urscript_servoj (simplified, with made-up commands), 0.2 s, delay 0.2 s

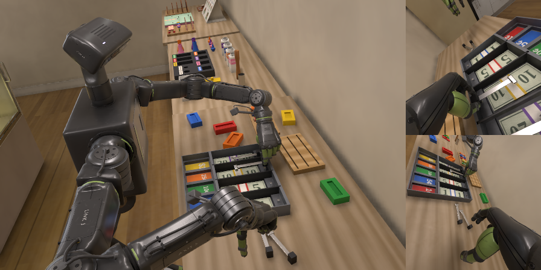R joints 82 97 -79 122 110 -59 -31, 353 -343 183, 0 0 -100, 63 78 0, 77, tips 15 1 124, 24 92 126, 6 93 125, -10 41 66, -22 39 59. L joints 67 36 -71 83 99 -68 -51, 496 99 65, -3 2 -100, -1 100 2, 4, tips 15 -34 124, 16 -60 125, 7 -45 63, -10 -43 56, -22 -41 51. Torso joints 453. Base. Camera 249 -911 847, 3 85 -53, 99 -12 -12
right: servoj([1.4321, 1.6907, -1.3809, 2.1225, 1.9223, -1.0314, -0.5439])
right: rq_move(51)
right: set_thumb([0.015, 0.001, 0.124])
right: set_index([0.024, 0.092, 0.126])
right: set_middle([0.006, 0.093, 0.125])
right: set_ring([-0.010, 0.041, 0.066])
right: set_little([-0.022, 0.039, 0.059])
left: servoj([1.1609, 0.6243, -1.2478, 1.4405, 1.7292, -1.1936, -0.8841])
left: rq_move(245)
left: set_thumb([0.015, -0.034, 0.124])
left: set_index([0.016, -0.060, 0.125])
left: set_middle([0.007, -0.045, 0.063])
left: set_ring([-0.010, -0.043, 0.056])
left: set_little([-0.022, -0.041, 0.051])
set_torso([0.453])
set_base([0.000, 0.000, 0.0000])

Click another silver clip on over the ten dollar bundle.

right: rq_move(52)
right: set_little([-0.021, 0.039, 0.059])
left: servoj([1.1335, 0.6021, -1.2565, 1.3993, 1.7188, -1.1854, -0.9083])
left: rq_move(255)
left: set_thumb([0.020, -0.068, 0.108])
left: set_index([0.023, -0.026, 0.107])
left: set_middle([0.007, -0.044, 0.063])
left: set_little([-0.021, -0.041, 0.051])
set_base([0.000, 0.000, 0.0001])
